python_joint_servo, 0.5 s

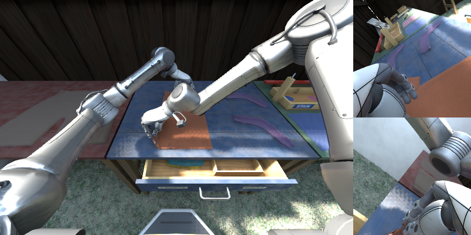R joints 109 38 -120 118 -1 0 98, 454 110 877, 0 14 -99, 0 99 14, 0, tips 17 44 135, 26 55 136, 3 53 135, -11 51 131. L joints 71 24 -40 80 82 -80 -24, 705 -39 914, 0 -1 -100, -10 99 -1, 40, tips 14 -23 134, 25 -78 135, 7 -79 135, -11 -79 131. Torso joints 601. Base. Head 0 45. Camera 138 0 1302, 70 0 -71, 0 -100 0
right.servo_j([1.910, 0.671, -2.093, 2.053, -0.013, -0.002, 1.703])
right.gripper.move(0.000)
right.move_thumb(0.017, 0.044, 0.135)
right.move_index(0.026, 0.055, 0.136)
right.move_middle(0.003, 0.053, 0.135)
right.move_ring(-0.011, 0.051, 0.131)
left.servo_j([1.231, 0.417, -0.703, 1.396, 1.437, -1.396, -0.423])
left.gripper.move(0.040)
left.move_thumb(0.014, -0.023, 0.134)
left.move_index(0.025, -0.078, 0.135)
left.move_middle(0.007, -0.079, 0.135)
left.move_ring(-0.011, -0.079, 0.131)
torso.move(0.601)
base.move(0.000, 0.000, 0.000)
head.move(0.002, 0.786)

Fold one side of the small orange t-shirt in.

right.servo_j([1.621, 0.811, -1.923, 2.090, -0.133, -0.020, 1.582])
right.move_thumb(0.024, 0.087, 0.110)
right.move_index(0.018, 0.029, 0.122)
right.move_middle(0.006, 0.041, 0.128)
head.move(-0.001, 0.784)
